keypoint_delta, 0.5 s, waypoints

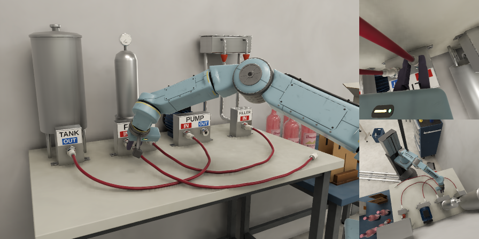R -168 336 1002, -39 79 48, -88 -17 -44, 17. Base. Camera 392, 0 23 97, 100 0 0

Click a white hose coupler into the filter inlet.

R493501515483495494513501509 B500500500
